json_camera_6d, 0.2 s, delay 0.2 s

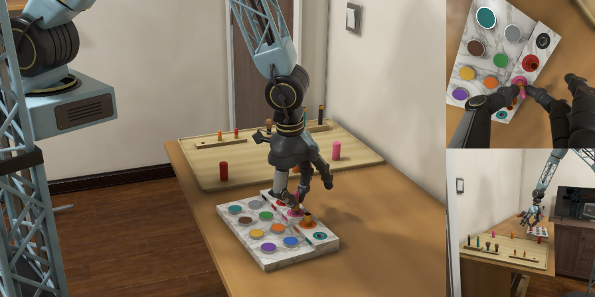R 166 114 1246, 12 87 48, 67 -43 61, 8, tips 0 -14 172, 30 95 176, 0 18 178, -30 95 176. Camera 690, -4 -91 -41
{"arm": {"position": [0.166, 0.114, 1.246], "rotation": [-0.735, -0.251, 0.630, 0.668, -0.431, 0.607], "gripper": 0.008, "thumb": [0.000, -0.014, 0.172], "index": [0.030, 0.095, 0.176], "middle": [0.000, 0.018, 0.178], "ring": [-0.030, 0.095, 0.176]}}

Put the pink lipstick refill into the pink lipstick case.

{"arm": {"position": [0.167, 0.113, 1.246], "rotation": [-0.735, -0.252, 0.629, 0.669, -0.419, 0.614], "gripper": 0.027, "thumb": [0.000, -0.028, 0.175], "index": [0.030, 0.110, 0.168], "middle": [0.000, 0.027, 0.177], "ring": [-0.030, 0.110, 0.168]}}
